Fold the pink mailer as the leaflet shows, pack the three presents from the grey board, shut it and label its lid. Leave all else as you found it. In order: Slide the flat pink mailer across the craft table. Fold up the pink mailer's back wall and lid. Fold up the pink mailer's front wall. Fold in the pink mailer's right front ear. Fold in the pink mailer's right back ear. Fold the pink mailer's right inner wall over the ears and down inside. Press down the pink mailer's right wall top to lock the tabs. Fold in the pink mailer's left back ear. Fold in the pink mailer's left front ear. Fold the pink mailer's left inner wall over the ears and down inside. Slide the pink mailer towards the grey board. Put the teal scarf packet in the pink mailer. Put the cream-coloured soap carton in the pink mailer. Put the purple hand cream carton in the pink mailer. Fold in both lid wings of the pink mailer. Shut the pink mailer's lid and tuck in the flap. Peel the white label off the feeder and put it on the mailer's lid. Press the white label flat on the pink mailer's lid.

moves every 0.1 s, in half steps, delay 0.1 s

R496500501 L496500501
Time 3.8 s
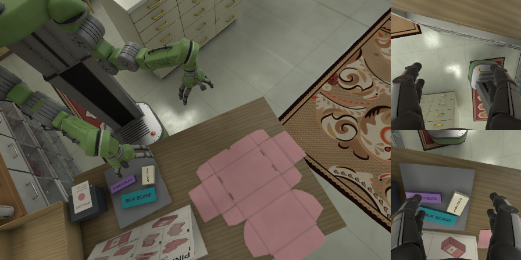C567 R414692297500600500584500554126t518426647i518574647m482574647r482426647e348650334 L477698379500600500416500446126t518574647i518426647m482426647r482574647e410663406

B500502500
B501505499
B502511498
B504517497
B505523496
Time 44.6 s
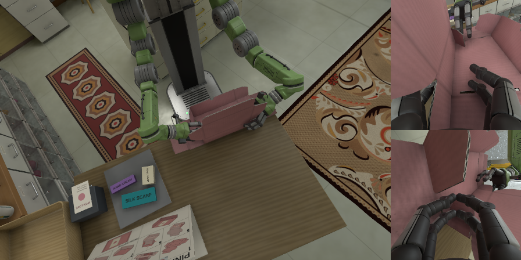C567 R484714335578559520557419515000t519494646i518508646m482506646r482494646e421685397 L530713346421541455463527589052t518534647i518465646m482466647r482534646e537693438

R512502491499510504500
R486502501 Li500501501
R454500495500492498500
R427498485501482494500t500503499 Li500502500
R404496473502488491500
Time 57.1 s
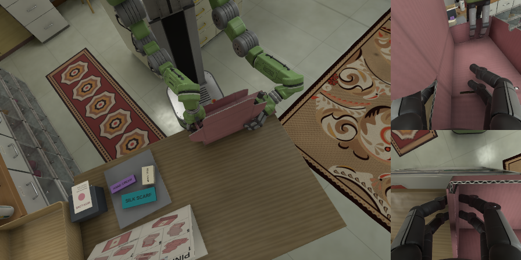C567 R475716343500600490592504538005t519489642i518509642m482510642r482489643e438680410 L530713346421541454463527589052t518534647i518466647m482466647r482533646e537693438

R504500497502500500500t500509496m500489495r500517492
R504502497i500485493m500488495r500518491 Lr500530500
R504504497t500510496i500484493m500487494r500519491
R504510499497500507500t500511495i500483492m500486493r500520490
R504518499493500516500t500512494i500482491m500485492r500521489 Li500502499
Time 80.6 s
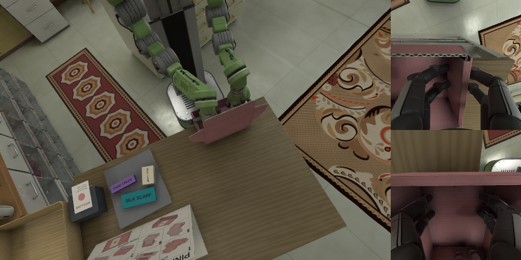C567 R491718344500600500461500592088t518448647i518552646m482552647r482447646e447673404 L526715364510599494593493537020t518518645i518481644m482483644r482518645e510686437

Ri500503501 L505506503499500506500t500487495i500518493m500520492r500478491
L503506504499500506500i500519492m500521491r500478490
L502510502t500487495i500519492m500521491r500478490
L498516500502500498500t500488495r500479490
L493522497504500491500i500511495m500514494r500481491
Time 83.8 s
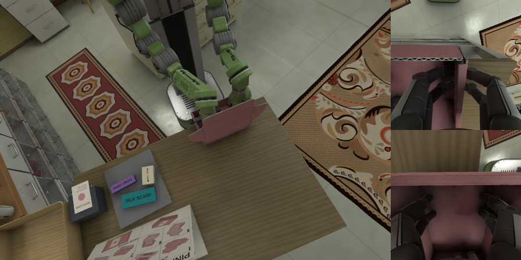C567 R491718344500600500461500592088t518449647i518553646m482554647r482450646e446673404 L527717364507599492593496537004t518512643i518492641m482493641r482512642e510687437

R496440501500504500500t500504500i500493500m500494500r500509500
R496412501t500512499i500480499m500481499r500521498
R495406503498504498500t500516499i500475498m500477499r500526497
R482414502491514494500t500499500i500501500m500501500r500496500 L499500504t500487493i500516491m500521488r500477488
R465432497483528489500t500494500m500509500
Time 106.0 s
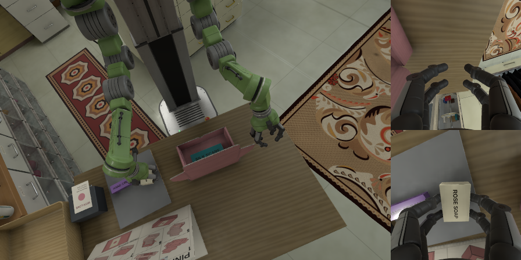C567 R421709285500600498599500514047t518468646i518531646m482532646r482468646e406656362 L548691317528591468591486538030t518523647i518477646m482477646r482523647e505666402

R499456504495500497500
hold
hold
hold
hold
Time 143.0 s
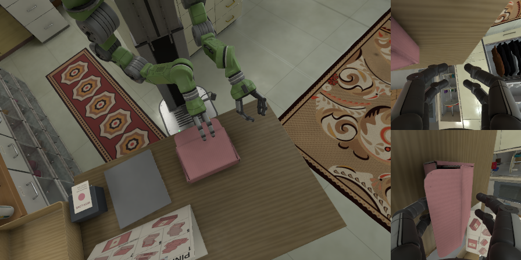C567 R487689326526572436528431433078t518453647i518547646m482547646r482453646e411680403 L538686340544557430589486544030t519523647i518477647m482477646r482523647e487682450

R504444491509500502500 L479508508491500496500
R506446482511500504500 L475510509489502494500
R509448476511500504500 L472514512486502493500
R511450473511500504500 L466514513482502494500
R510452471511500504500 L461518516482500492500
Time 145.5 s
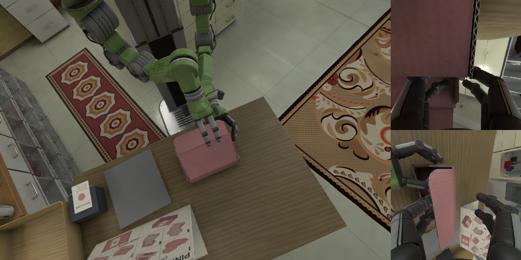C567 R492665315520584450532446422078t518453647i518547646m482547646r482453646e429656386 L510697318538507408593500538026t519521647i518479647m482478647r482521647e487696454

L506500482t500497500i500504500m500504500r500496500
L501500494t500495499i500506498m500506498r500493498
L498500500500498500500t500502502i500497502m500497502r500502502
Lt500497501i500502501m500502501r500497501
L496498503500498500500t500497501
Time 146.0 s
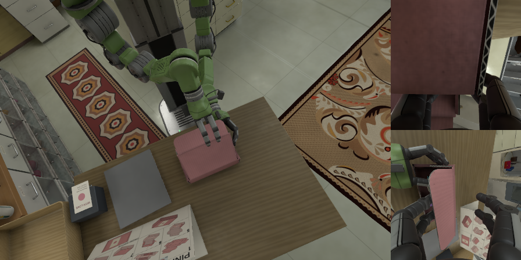C567 R492665315521584450532446422078t518453647i518547646m482547646r482453646e429656386 L512697315538507408592500538015t519516646i518485645m482484645r482514646e487696450

L498498502500496500500t500495500i500503501m500503501r500496501
L498498500t500494500i500504500m500504500r500495500
Rt500501500i500499500m500499500r500502500 Lt500495500i500505500m500505500r500495500
R497500505t500503500i500494500m500494500r500506500 L498498500500498500500t500499500i500505500m500505500r500494500
R496500511502500502500t500501500i500498500m500497500r500503500 Li500505500m500505500r500495499
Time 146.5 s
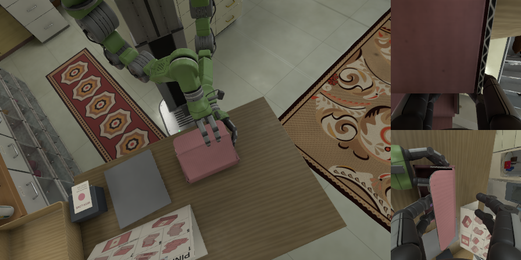C567 R492665315520584451532446422078t518453647i518547646m482547646r482453646e429656386 L512697315540507409592500540006t519510647i518488647m482488647r482509647e487697449

R489492525507502503500t500502500i500496500m500495500r500505500e504498501 L496498503i500505500m500505500r500498499e500498498
R485482534511502504500t500510499i500486499m500486499r500514499e502492502 Lt500498499m500502499r500497498
R487470527509500504500t500504500i500496500m500497500r500503500e509480496 Lt500488495i500514493m500515493r500483492
R496462511509500504500t500505500i500496500m500497500r500503500e516470487 Lt500479489i500526483m500527483r500470482
R503464493507500503500 Lt500475485i500533476m500534477r500463475
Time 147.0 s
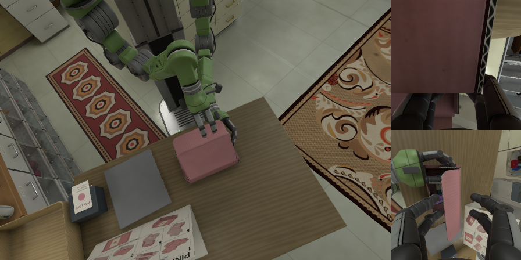C567 R489661320518588456533452419060t518461646i518536646m482537646r482464646e430654386 L512697315541507409591500541000t519508646i518494646m482492646r482507647e487696449

R508476480507500503500t500503500i500499500m500498500r500501500 Lt500476486i500532477r500465476
R510504469507500503500i500496500m500496500r500504500 Li500532478
R511526467506500501500t500507499i500489499m500489499r500511499
R505546485t500502500i500498500m500498500r500502500
R497554505t500501500
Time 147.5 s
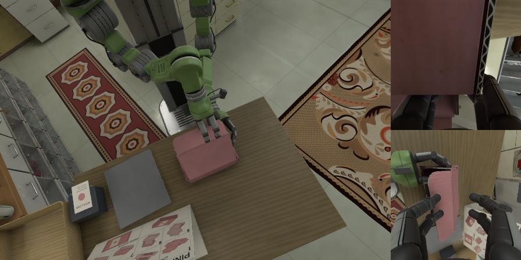C567 R492662314516591461534458416050t518466646i518532646m482532646r482468646e434648380 L512697315541507409591500541000t519507646i518495645m482493646r482506646e487696449

R494556509m500504501
R498554500502500502500t500502501i500500501m500500501r500501501
R502546491509500504500t500502500i500494499m500495499r500505499
R504538489516500507500t500509499i500485497m500485497r500514498
R502528491t500518495i500473492m500473492r500525493
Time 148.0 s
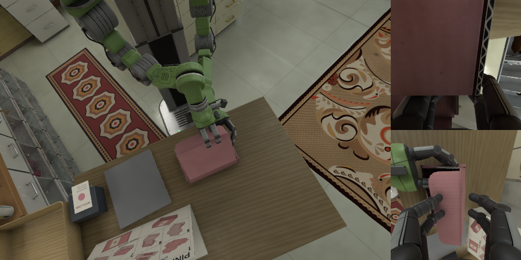C567 R492675314514593465535462414047t518468646i518531646m482531646r482470646e432655380 L511697315541507409591500541000t519507646i518495645m482493645r482506646e487696449

R501520494504500501500t500519494i500473491m500473491r500527492 L498498500
R500512498t500496502i500507503m500507503r500496503
R498510502i500515505m500514505r500488504 Lm500532480
Rt500485505i500519505m500518505r500484505
Rt500495501i500513502m500512502r500488503
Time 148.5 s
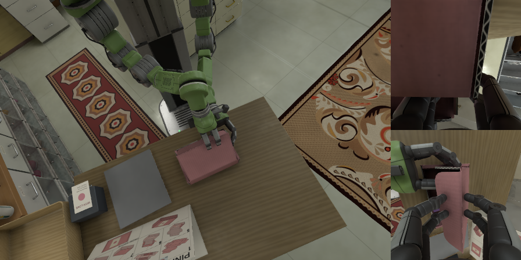C567 R493678313512594469535466413037t518474646i518526647m482527647r482474646e433654378 L512697315541506409591500541000t519507646i518495646m482493645r482505646e487696449

Ri500502500m500503500r500493501
Ri500497499m500497499
Rt500503499i500493498m500493498r500506498
Rt500507499i500490498m500489498r500514497 Lt500482491i500525485m500526486r500473484
Ri500491498m500490498r500514497 Lt500494497i500509496m500509496r500490496
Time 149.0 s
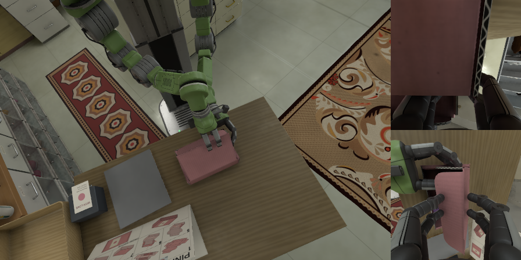C567 R493679313513594469535466413041t518472646i518529646m482529646r482468647e433654379 L512697315541507409591500541000t519507646i518495646m482493646r482505646e487696449

Rt500507499i500491498m500490498r500513497 Lt500501500i500499500m500499500r500501500
Rt500503499i500495499m500494499r500506499 Lt500501500i500499500
Ri500497499m500496499r500503500 Lt500502500i500499500m500499500r500501500
Rt500499500i500499500m500498499r500500501 Lt500502499i500499499m500498499r500502499
Rt500498501i500501500m500500499r500499501 Lt500504499i500497499m500497499r500503499
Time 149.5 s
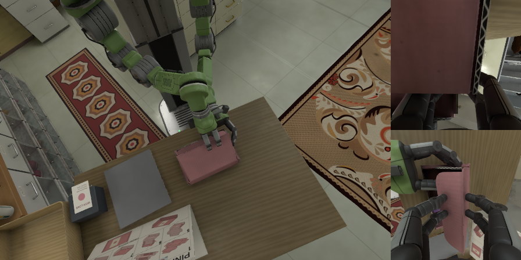C567 R493679313513594469535467413033t518477645i518525646m482526646r482475646e433654378 L511697315541507409591500541002t519510646i518492646m482490646r482508647e487696449

Rt500498501i500502500m500501500r500498500 Li500496499m500497499r500504499
Rt500498501m500502501r500499500 Lt500501500i500496500m500498500
Ri500502500 Lt500500501i500496501m500498501r500504501
Rt500499500i500502500m500502500 Lt500504501i500494501m500495501r500506501
Rt500499500m500501500r500499500 Lt500507501i500493501m500493501r500507501
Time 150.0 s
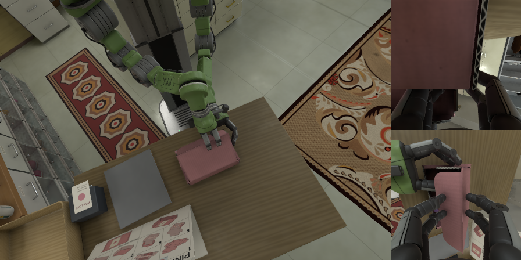C567 R493679313513594469535466413037t518474647i518527646m482527646r482473646e433654378 L511697315541507409591500541010t519513646i518487646m482487646r482513646e487696449

Ri500500501m500499500
Rt500498500i500501501m500501500r500499500 Lr500504500
Lt500502500i500497500m500497500r500503500
Lt500502500i500497500m500497500r500503500
Rr500500501
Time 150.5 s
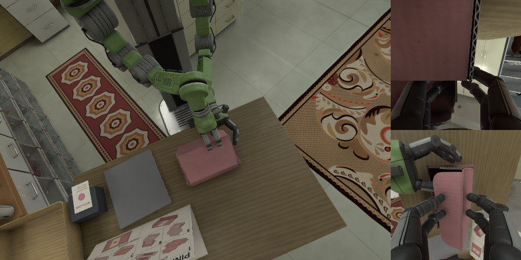C567 R493679313513594469535466413041t518472646i518529647m482528646r482471646e433654378 L511697315541507409591500541024t519520647i518481647m482480646r482520647e487696449

hold
hold
hold
Rr500502500 L498498502
L493498514
L488498529
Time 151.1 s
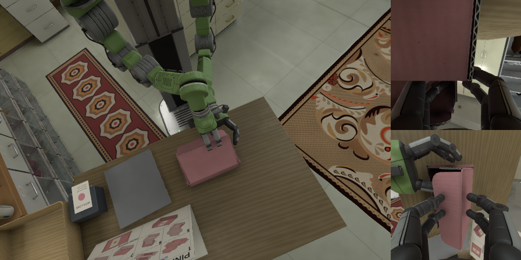C567 R493679313513594469535466413041t518472646i518529647m482529646r482470647e433654378 L511697315541507409591500541027t519521647i518479647m482478647r482521647e487696449

Rr500503500 L479498547
L476496560t500502500i500498500m500498500r500502500
L483496567506498499500e506498558
Rr500503499 L504494567515496501500t500503500i500497500m500498500r500503500
Rr500503499 L538490555532494508500m500498500
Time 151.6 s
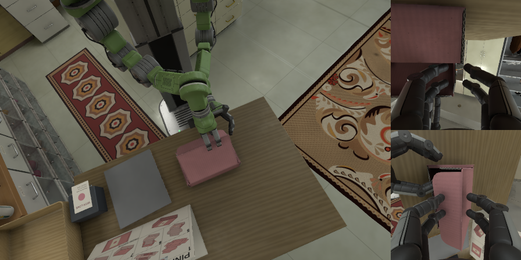C567 R493679313513594469535466413041t518472646i518529647m482529646r482470647e433654378 L507697327541508409591499541029t519523647i518477647m482477647r482523647e488695461

Rr500503499 L565488546548494514500t500501500i500499500m500499500r500501500
L575488519558498523500t500501500i500499500m500499500r500501500
L574492484560502530500m500499500
L571492457557508539500
L557496441551512549500
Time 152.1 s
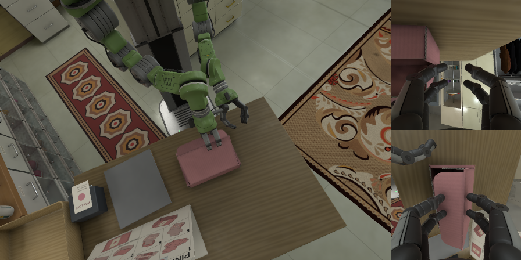C567 R493678313513594469535466413041t518472646i518529647m482529646r482472646e433655378 L523696335539550422590496543033t519525647i518475647m482475647r482525647e486685457

L546500435544514556500t500501500i500499500m500499500r500501500
Rr500501500 L536508437535514560500
L529516445527514562500
Rr500500501 L523522446521512559500
L521524443515510554500
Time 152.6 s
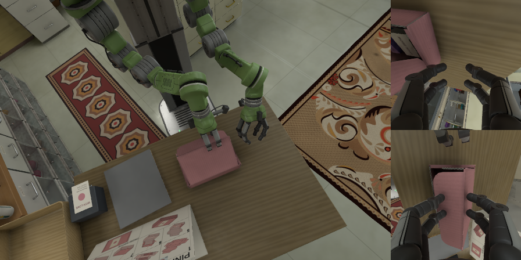C567 R493679313513594469535466413041t518472646i518529647m482529646r482472646e433655378 L534698319496583444590527534035t519526647i518474647m482474647r482525647e502669420

L517528437512508549500
L506530429510506539500e569438408
L481528412505504523500
L449526402
Re502498498 L417526415e473504440
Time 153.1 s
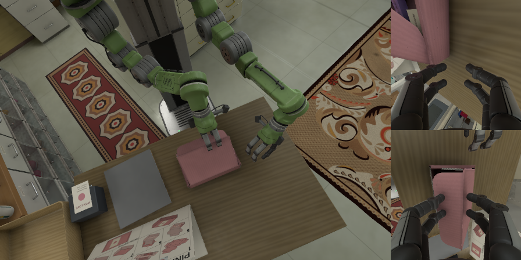C567 R493679313513594469535466413041t518472646i518529647m482529646r482471647e433654379 L537704301460580455576556532036t519526647i518474647m482474647r482526647e520653396

L402522441e458520464
Rr500501499 L408520470
Ri500499500m500499500 L429514492i500496501
L453512512i500495501
R498504500498500498500t500503500i500497500m500496500r500503500 L475506519
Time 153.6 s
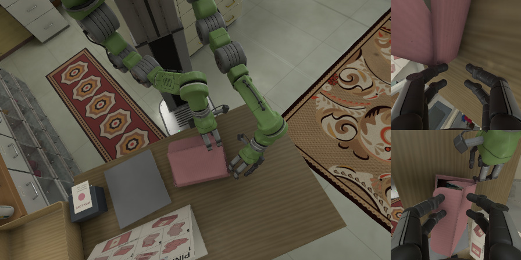C567 R493679313513594469535466413041t518472646i518529647m482529646r482472646e433654379 L518708288460580455576556532032t519526647i518478646m482474647r482526647e513655388

R495514497491496496500t500504499i500494498m500495499r500506499 L487504515i500494501
R493520495489496494500t500510498i500486496m500487497r500515497
R493516495491498496500t500516495i500477492m500478493r500524492
R495510497t500515495i500480493m500480493r500522492
Rt500494502i500509503m500508503r500492503
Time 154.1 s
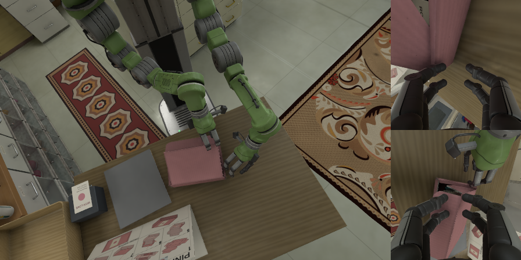C567 R492681312516592464536460416019t518481644i518516643m482517644r482483644e431659381 L515709290460580454576556532037t519526647i518473647m482474647r482526647e511658391

Rm500516506r500481507
Ri500517506m500518506r500476508
R498500502m500508501r500482504
Rm500502500r500488502 Li500500501
hold
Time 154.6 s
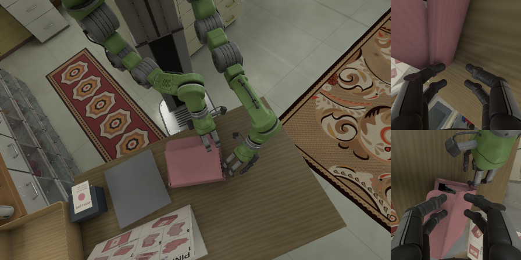C567 R492682312516592463536460416032t518476646i518523646m482525647r482472647e431660381 L515709290460580454576556532038t519526647i518472647m482474647r482526647e511658391

R499500504r500497501 L499498504i500501500
R500500510500498500500r500500501 L501500512502498500500 B502500498
R504500518r500503500 L505500522 B506500495
R507498523500496500500r500506499 L510500527500496500500i500501500 B510500492
R510500529500496500500r500508498 L513500532500496500500i500501500 B512500490
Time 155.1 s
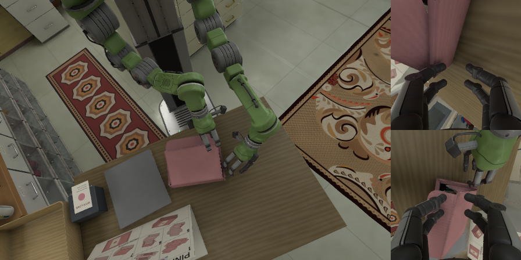C567 R492682313516592463536460416033t518475646i518524646m482525647r482467649e431660381 L515709291461580455576556533037t519526647i518473647m482474647r482526647e511659391

R511500532500496500500e501512514 L516500537500496500500e499506516 B513500488
R510500537500494500500r500506499 L515498542500496500500 B514500487
R510498537 L513498542500494500500 B514500487
R509498533500496498500r500504499 L512500538 B513500489
R508500527500496500500r500502499 L511498530500496500500 B510500491
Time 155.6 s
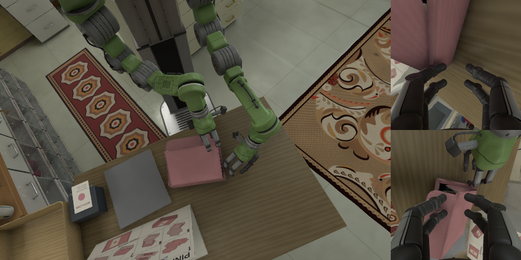C567 R492682312516592463536460416033t518475646i518524646m482525647r482475647e430662379 L515710291461580455576556533036t519526647i518474647m482474647r482526647e510662391

R504500520500496500500r500501500 L506498521 B507500494
R501498514 L501498514 B504500496
Rr500499501
hold
Rr500499500
